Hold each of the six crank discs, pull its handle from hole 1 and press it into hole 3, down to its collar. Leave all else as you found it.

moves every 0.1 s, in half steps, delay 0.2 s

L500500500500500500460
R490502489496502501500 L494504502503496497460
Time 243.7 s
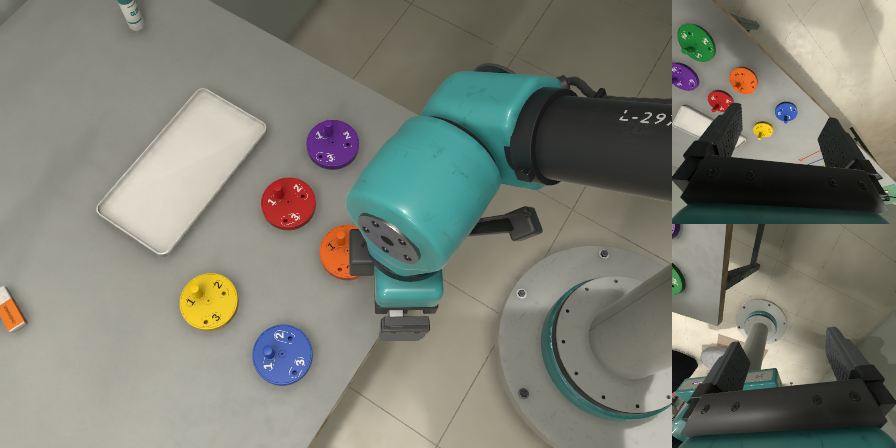C568 R544659410501600500499500600094 L514651295500600500500500400094

R475506470491504503500 L484510503506488494460
R461510452484508508500 L474518505509482490460
R448512440478510510500 L467520507514476487460
R441514431476510510500 L462524506516472484460
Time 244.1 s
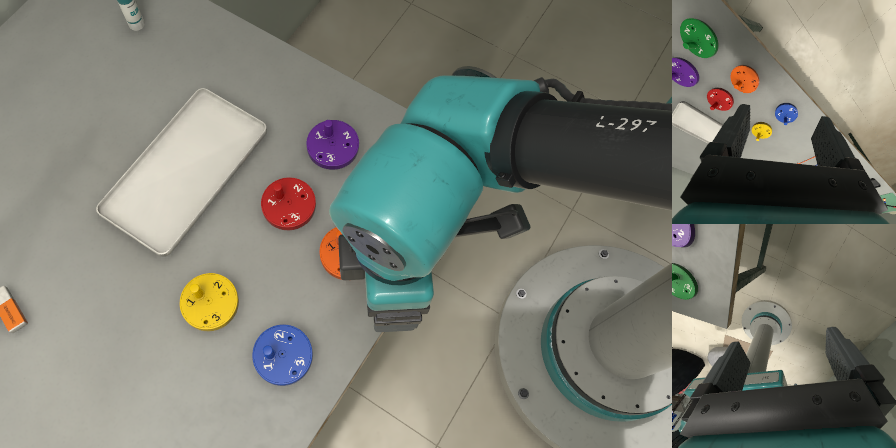C568 R540660406499600496501505600094 L512653296503600504506503400072

R441514431475510508500 L460524507516470484464
R440512429475512508500 L460524507516470486500
R440512429476512510500 L463524508516472486500
R440512429474512511500 L462524506516472484500
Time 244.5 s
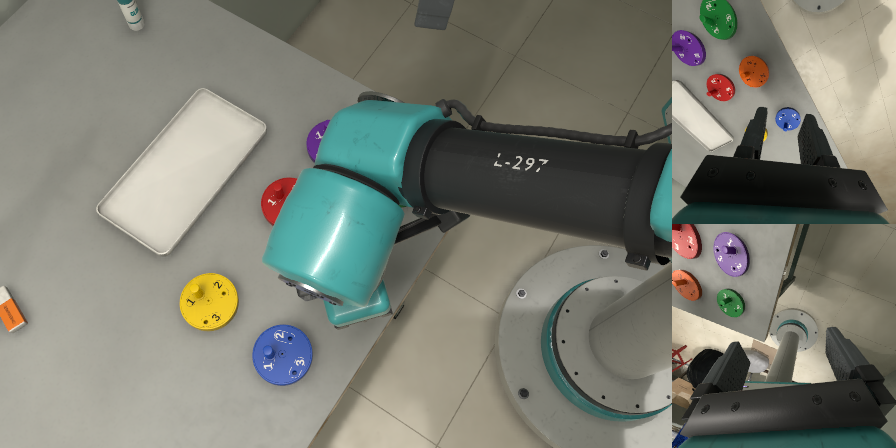C568 R527663391491597478509523597094 L504658297512598517528513405036

R441512431474510511500 L461522509516472484500
R439512432474510511500 L460522507516472486500
R441512431476512510500 L461522509514472487500
R441512431476512510500 L460524507514472485500
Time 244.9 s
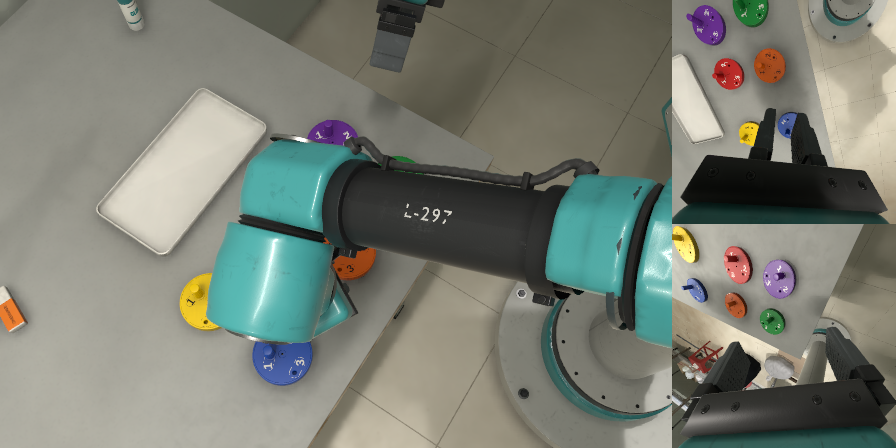C568 R514666375481590462515541590094 L495663299518593532550519416022

R441512431474510511500 L460524507516472484500
R439512432474510511500 L460522507516472486500
R439510432474512511500 L458522508516472486500
R441510431476512510500 L458522508516472484500
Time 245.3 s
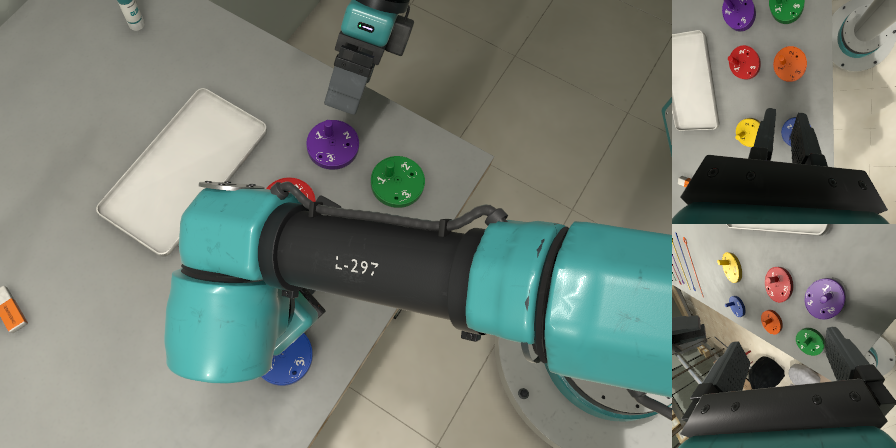C568 R501669360471580448519558579094 L486668301520586546569521431022

R441510431476510510500 L458522508516472486500
R439510432474510511500 L458522508516470486500
R438510434474512511500 L458522506516470484500
R440510436474512511500 L458522508516472484500
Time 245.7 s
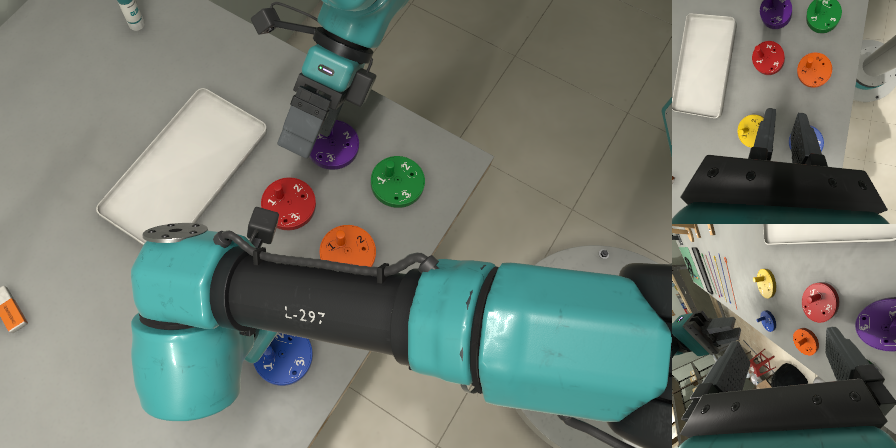C568 R488671345460568438520572566094 L477673302517578560584520450022

R440510436474510511500 L458524508516472486500
R440510436474510511500 L458522508516472486500
R440510434474512511500 L458522506516470486500
R440508436474512511500 L458522506516472486500
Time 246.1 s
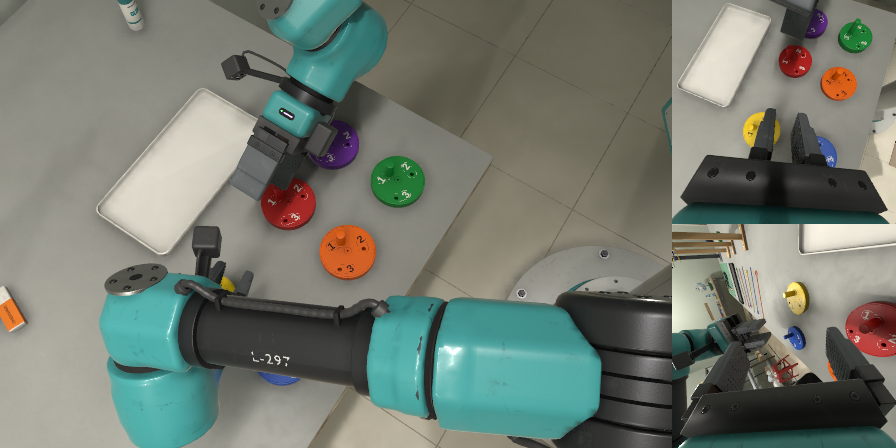C568 R475674331450552431519585549094 L467677304512568572595514472022

R440508434474510511500 L456520507516472486500
R444508441476510510500 L460520505514474487500
R453508448480510509500 L465518503513476487500
R468506467485506507500 L476512504508484491500
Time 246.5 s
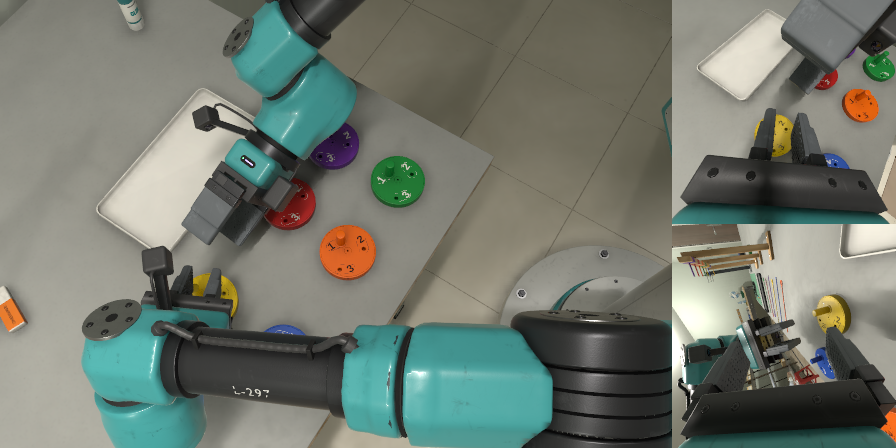C568 R462676316441535427517593532094 L458682305502558581600505494022

R487500487 L492504501503494497500
L498500501
hold
hold
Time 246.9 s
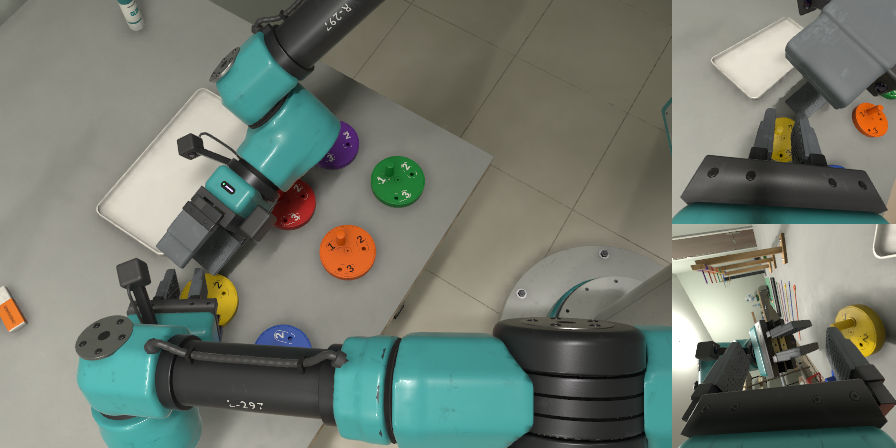C568 R456677310437527427514596523094 L454684306497554584600500503022

R494512500 L501510504
R485528501 L501524508
R484540501 L499536511
R484546503 L499538509
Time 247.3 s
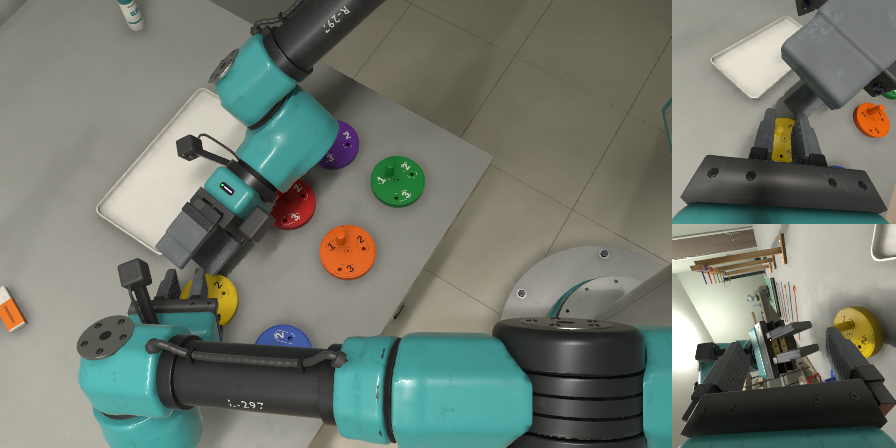C568 R455679310437527427514596523094 L454686306497554584600500503022

R490548501 L500532506
R498546501 L499522503
R501530502 L498510501
R501524504
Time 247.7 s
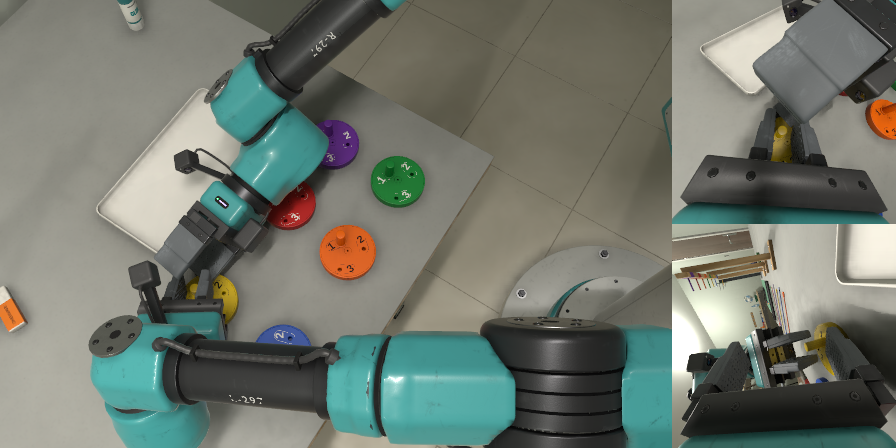C568 R452688310437526427514596523092 L454693308498554584600500503022

L500502500
L500502500500500500478
hold
hold
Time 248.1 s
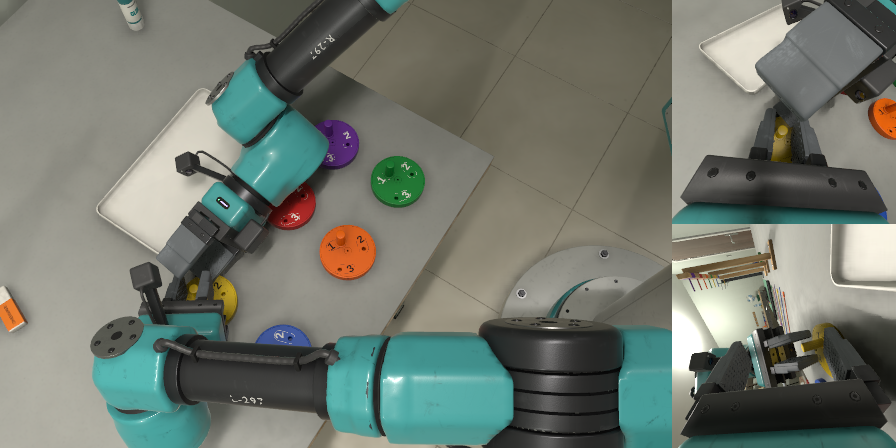C568 R452689311437525426514597521089 L454694308497554584600500503022

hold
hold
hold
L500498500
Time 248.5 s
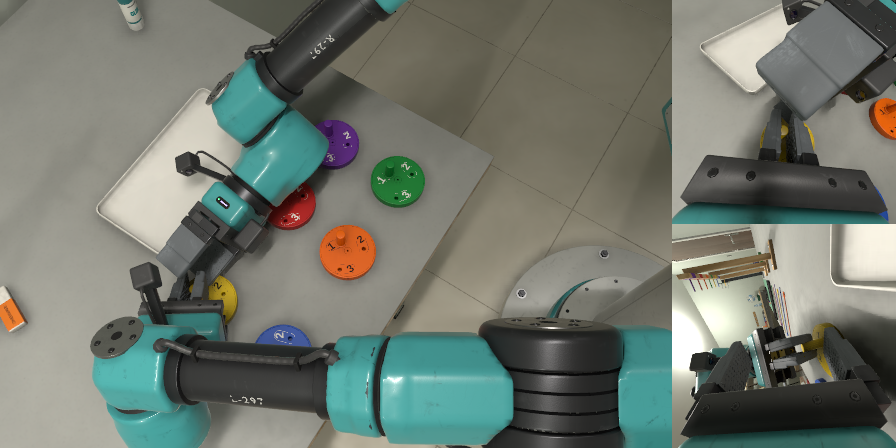C568 R452689311437525426514597521089 L454694308497554584600500503010

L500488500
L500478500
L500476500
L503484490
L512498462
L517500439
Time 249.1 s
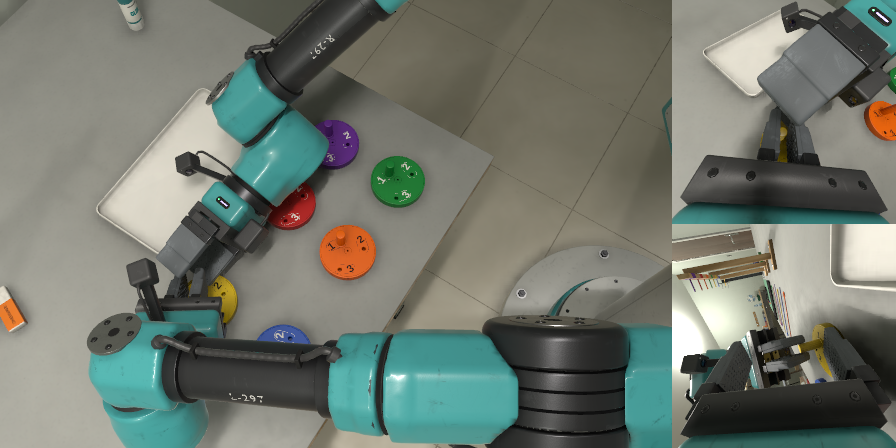C568 R452689311437525426514597521089 L454691308497554584600500503012

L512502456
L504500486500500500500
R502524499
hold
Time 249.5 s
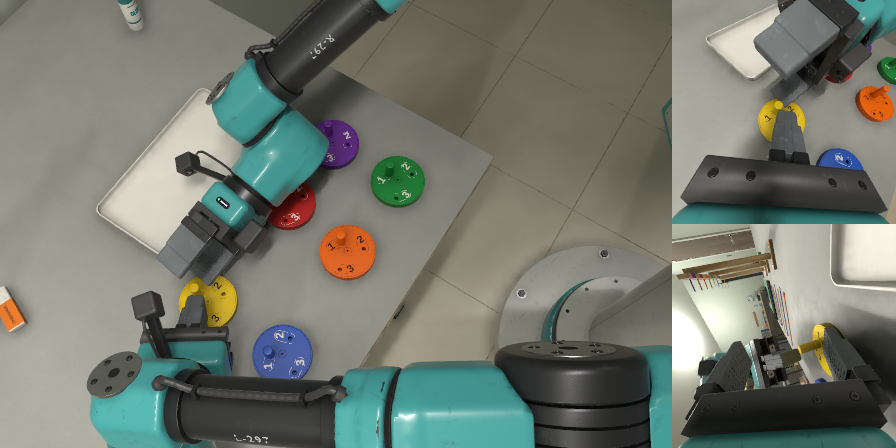C568 R452689311437525426514597521089 L456690299497554584600500504000

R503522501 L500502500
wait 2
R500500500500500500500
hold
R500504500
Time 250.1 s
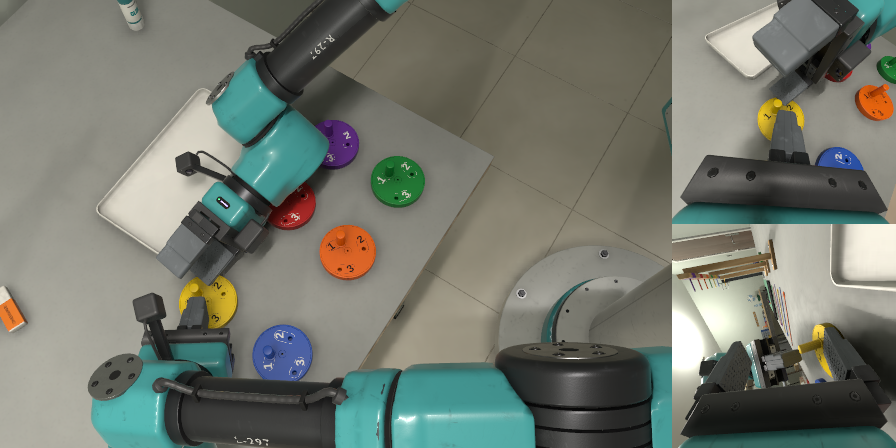C568 R452688311437524426513597521090 L457690299497554584600500504000

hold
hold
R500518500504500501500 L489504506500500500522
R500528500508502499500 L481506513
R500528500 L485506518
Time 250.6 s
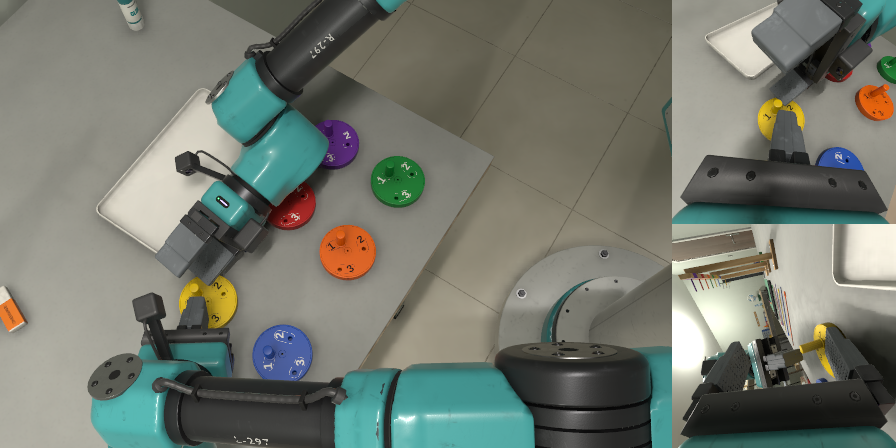C568 R452688311437524426514597520093 L457690299497554584600500504000

L494500519
L499502528
L499502534
L499506528
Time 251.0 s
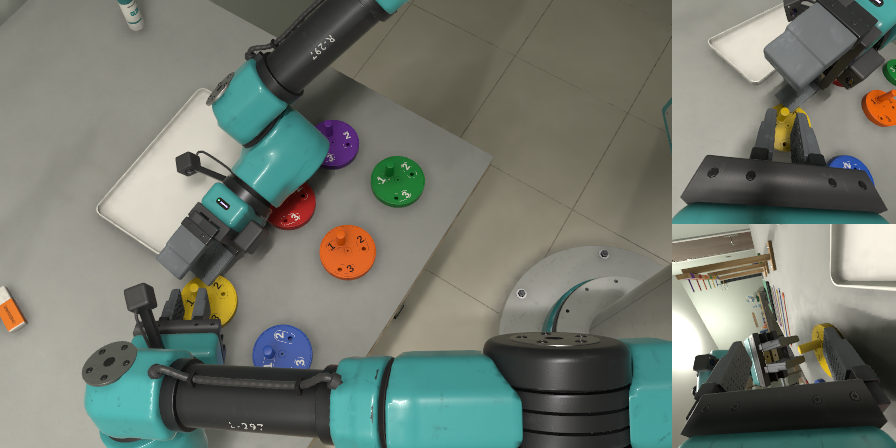C568 R452689311437525427514597522088 L454691302497554584600500503022

L499510515
L497508505
hold
hold
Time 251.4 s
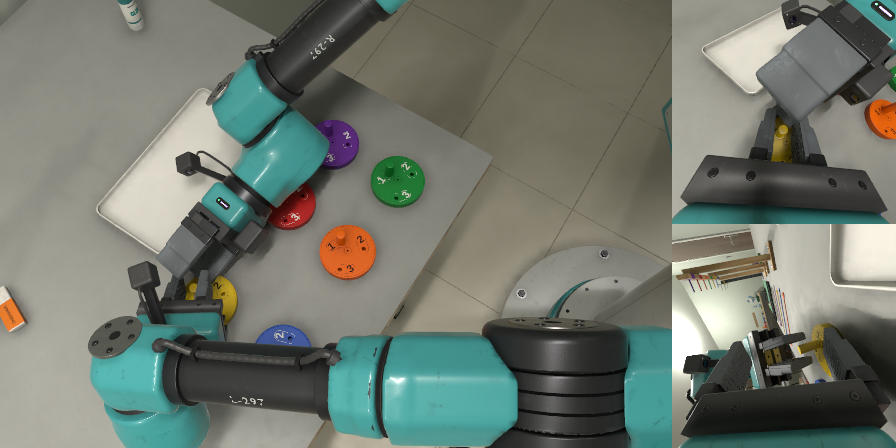C568 R452689311437525427514597521088 L454692308497554584600500503022

L500502500500500500478
hold
hold
hold
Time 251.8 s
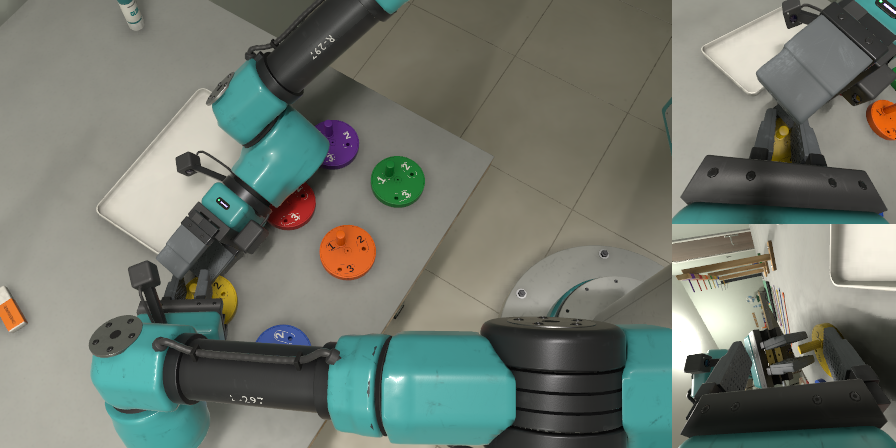C568 R452689311437525427514597521088 L454692308497554584600500503017

L500498500
L500492500
L500486500
L500484500
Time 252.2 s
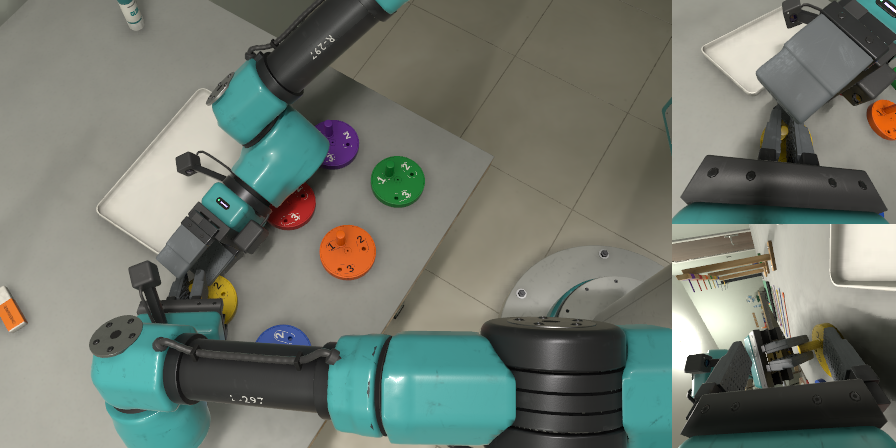C568 R452689311437525427514597521088 L454692308497554584600500504011

L500492494
L509500465
L517506439
L513504451
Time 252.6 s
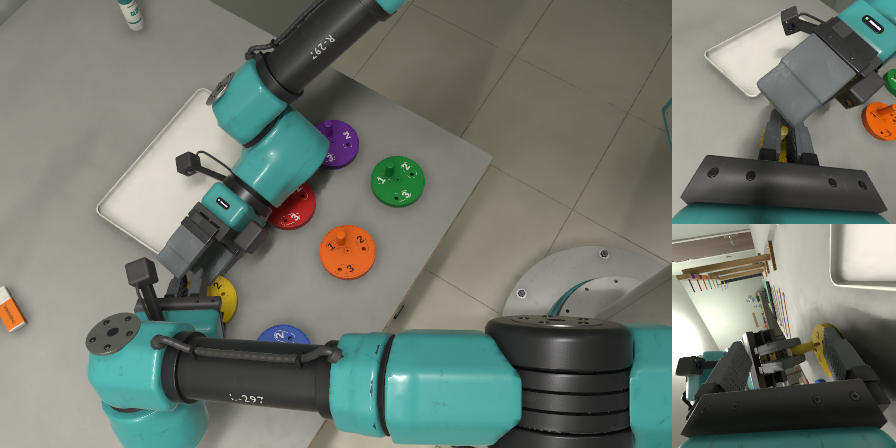C568 R452689311437525427514597521088 L454690308497554584600500504011

R500526500
L500502500
hold
hold
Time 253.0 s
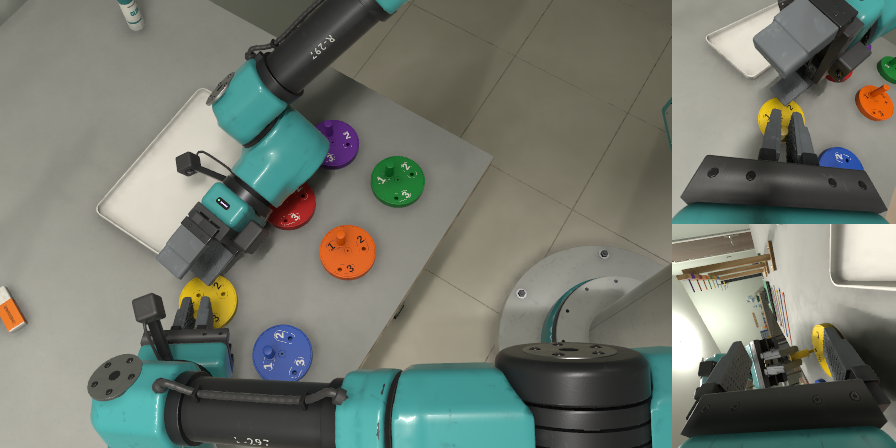C568 R452689311437525427514597521088 L456690299497554584600500504011

hold
hold
L497502499
hold
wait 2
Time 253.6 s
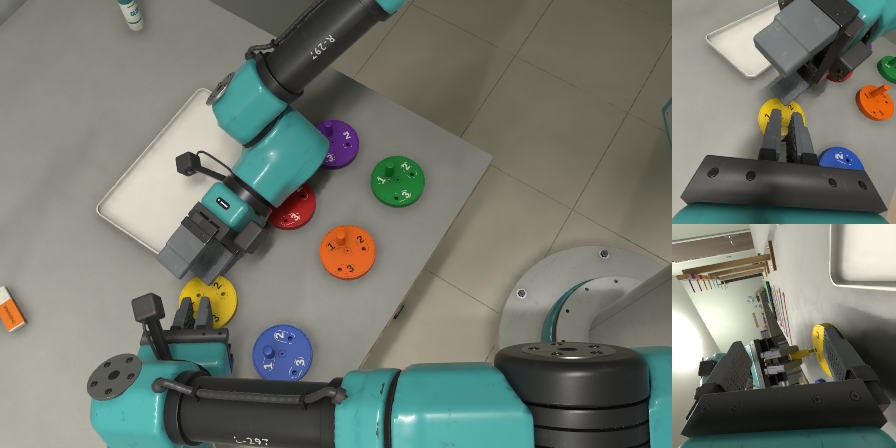C568 R452689311437525427514597521088 L456690299497554584600500503011

L500506500
L499512503
L499518503
L498520501
L498524501
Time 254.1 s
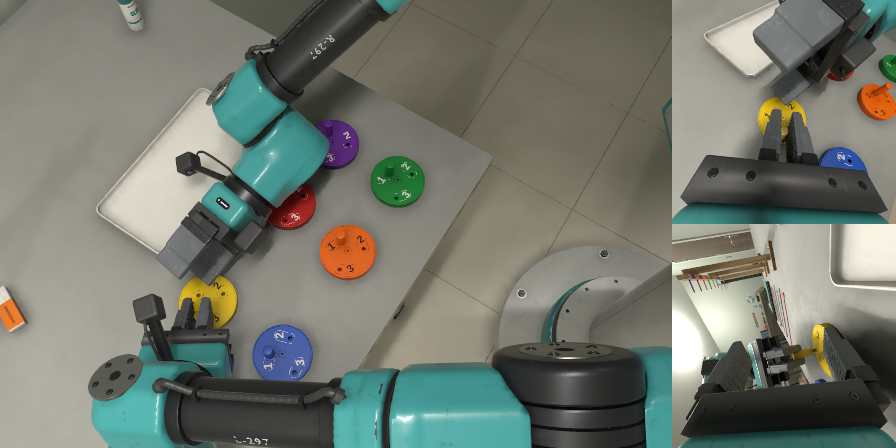C568 R452689311437525427514597521089 L456692299497554584600500503010

L498526501
L500522500
hold
hold
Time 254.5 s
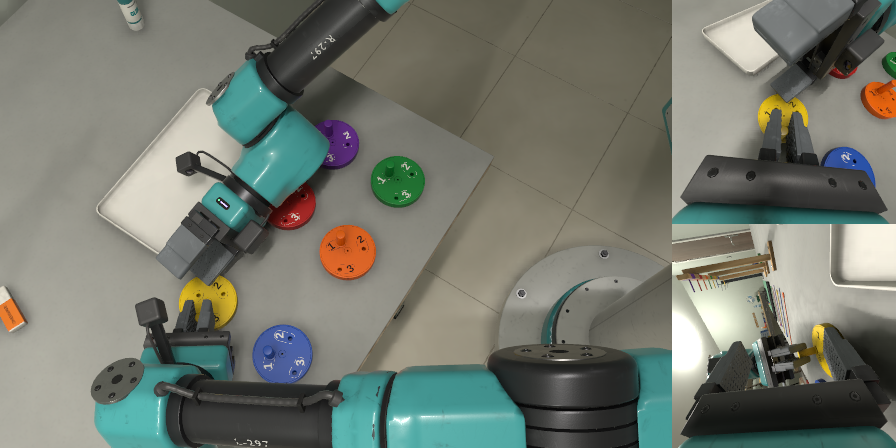C568 R452689311437525427514597521088 L456694299497553585600500503010

R500514500 L498512501
R499502498 L498506501497500499511
R500502500 L500504500
hold
hold
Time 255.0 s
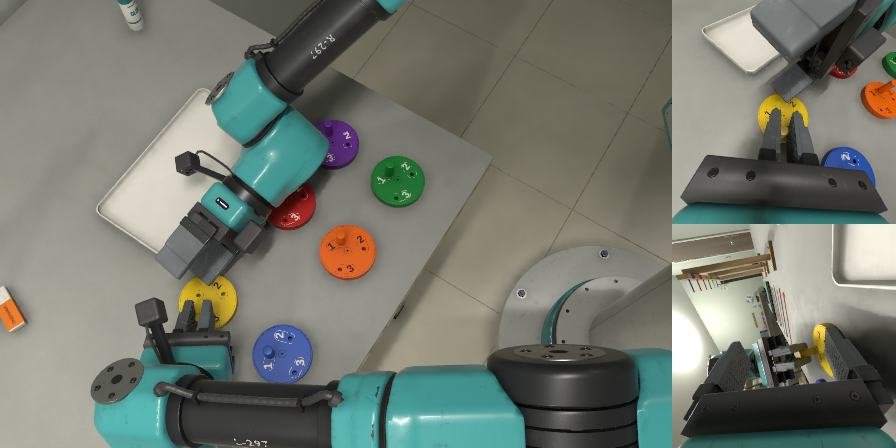C568 R452688310437526427514596522092 L456694299497554584600499503016

R500500500 L498496501
R500482500 L498476501
R504462499 L501458497
R519452487502498499500 L515454489500498500500
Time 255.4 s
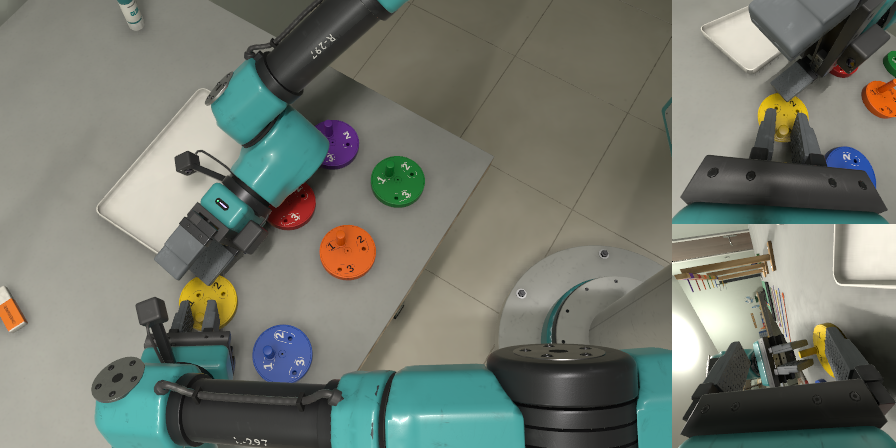C568 R452688310437527427514596523093 L456694299497554584600500503021

R538460475 L531462479
R558474459502498499500 L545476470500496500500
R569492454501498497500 L554496465498496501500
R575500447501496497500 L559504461498496501500
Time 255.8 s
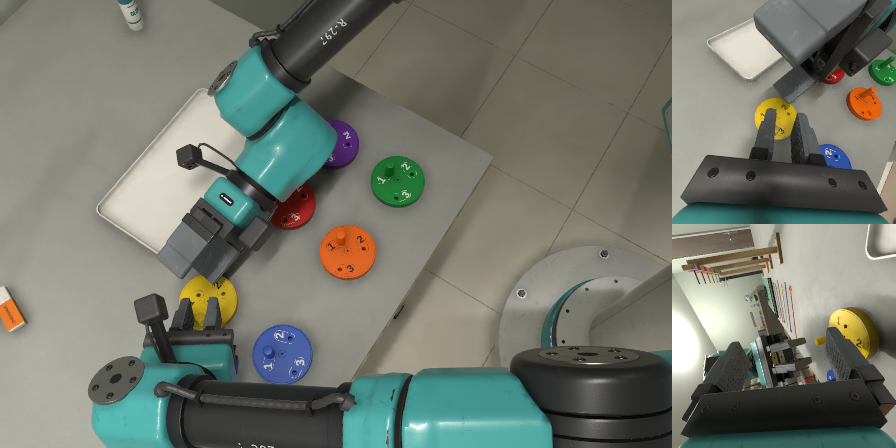C568 R456680307437527427514596524094 L460685297496554584600500504021

R574504450 L559506461499496498500
R564504457502498499500 L552506466499496498500
R554504465 L542504473
R529502480500498500500 L522502484
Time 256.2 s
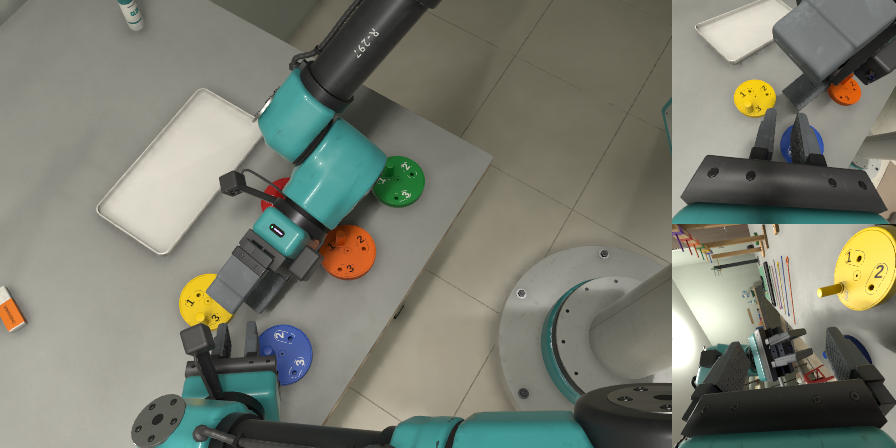C568 R472679297439529427515596525094 L472685289493555583600500508021

R510502492
L500500500
R500500500
R497502499 L501502502
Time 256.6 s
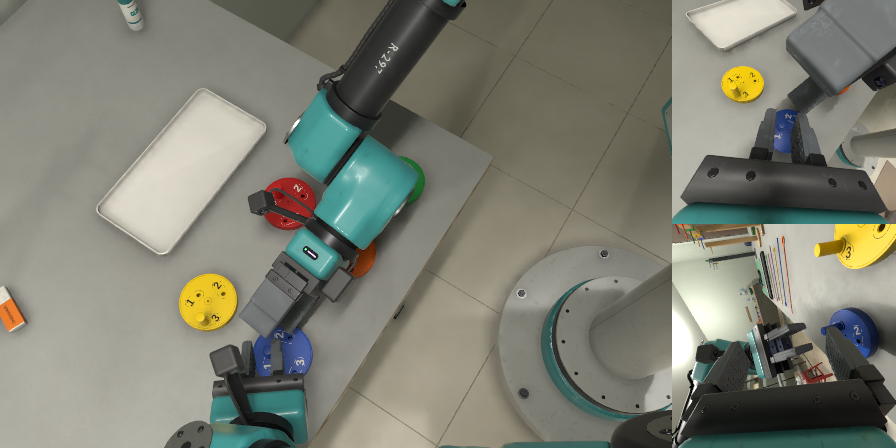C568 R479679292439530426515595526094 L478686285493555583600500509021

R490514497 L501514508
R484526495 L500526513
R484536495 L500536513
R486540496 L499536511
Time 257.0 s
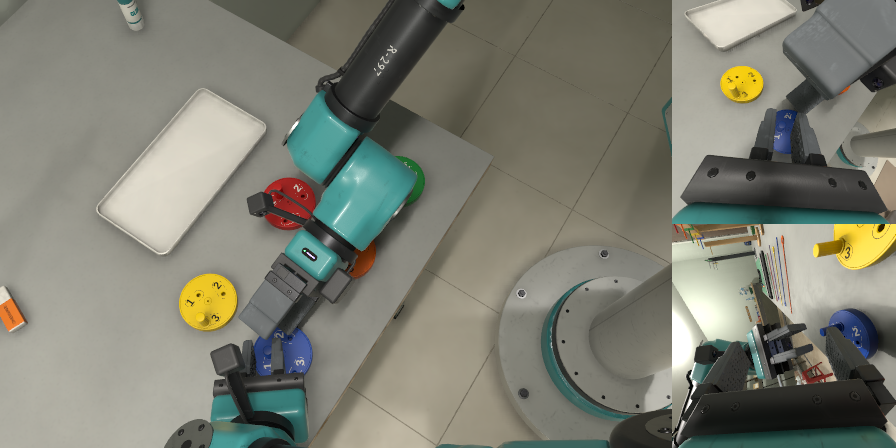C568 R479681292440530426515595526094 L478687286493555583600500509021

R493542498 L500528506
R498534501 L499516503
R503526501
hold
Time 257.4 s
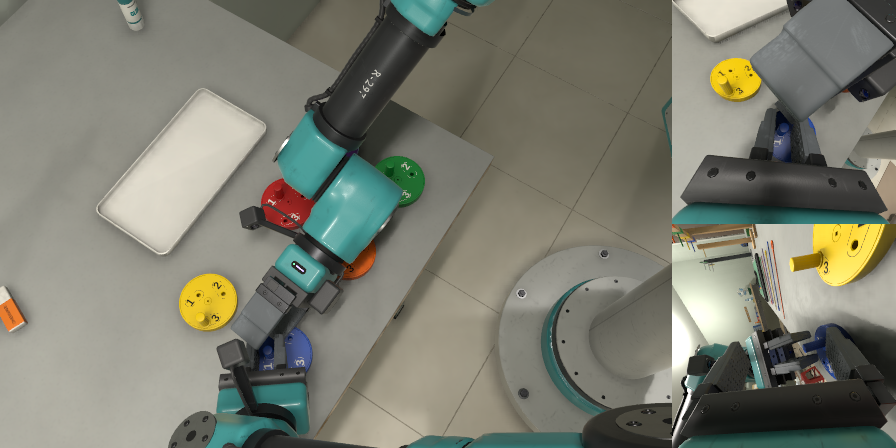C568 R476688291440529426515595526092 L478694288493555583600500509021

hold
L500500500500498500479
R502524499504500499500
hold
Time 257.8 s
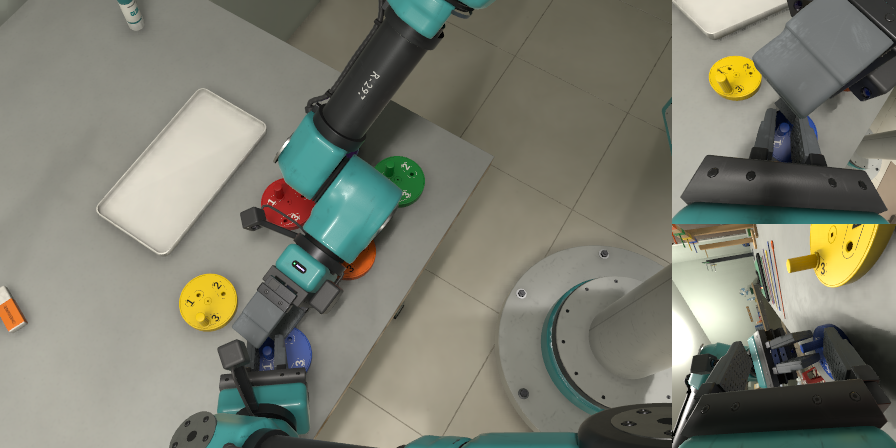C568 R476689291440528425515596524089 L478695288493555583600500509021

hold
hold
hold
L500496500
L500484500
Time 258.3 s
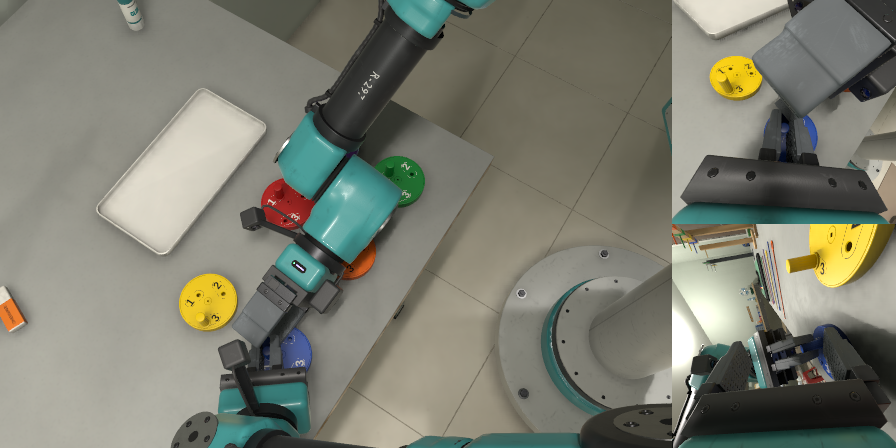C568 R476689291440528425515596524089 L478695288492555583600500510010

L500476500
L500478500
L517492488
L543500466
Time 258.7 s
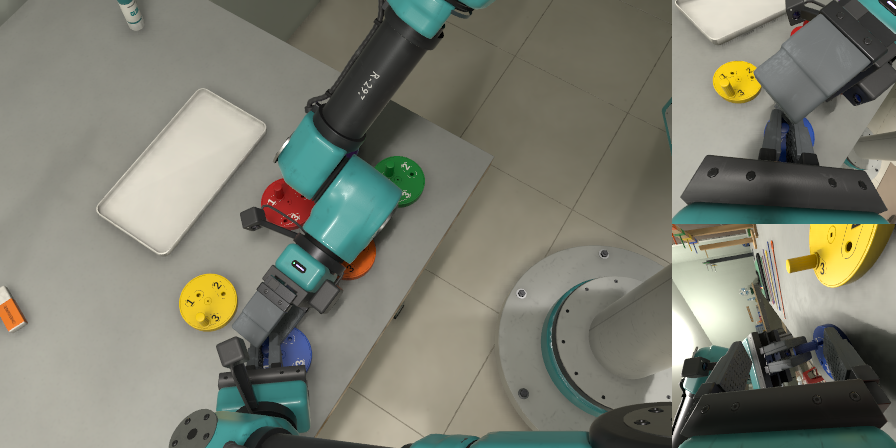C568 R476689291440528425515596524089 L478692288492555583600500510010

L547502463
L524502483
L507502496
hold
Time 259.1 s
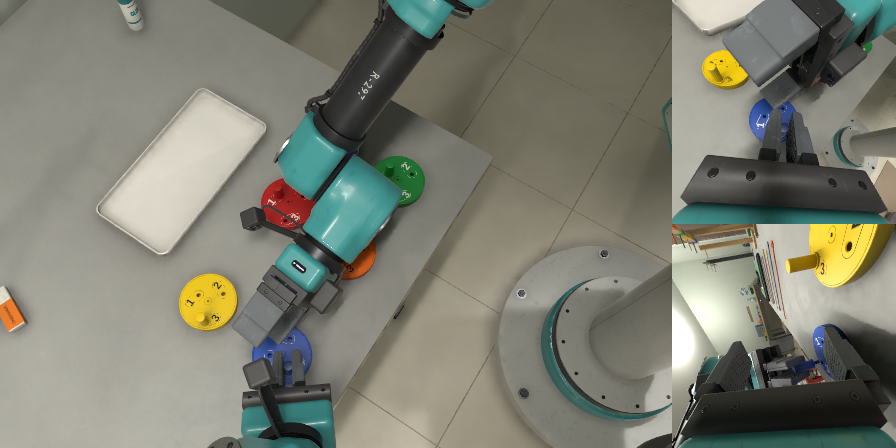C568 R476689291440528425515596524089 L485691283492555583599500510010

hold
L498506501
L498512501
L498518501
L500520500
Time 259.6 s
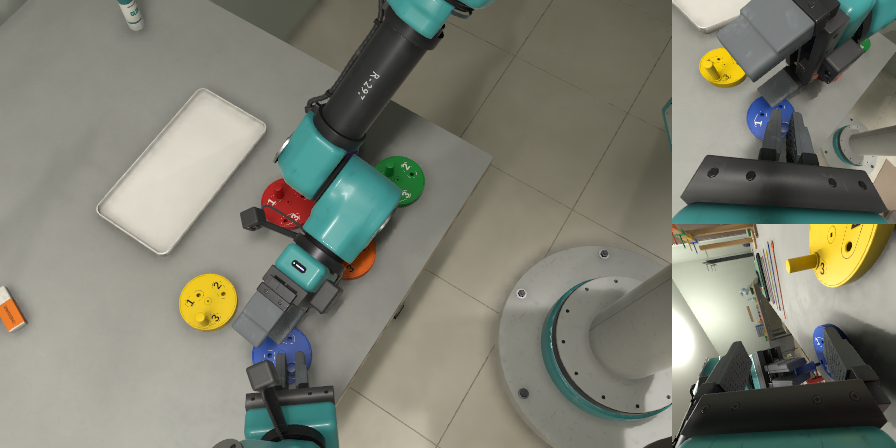C568 R476689291440528425515596524089 L485692283492555583600500510010

L500522500
L500524500
L501520502
hold
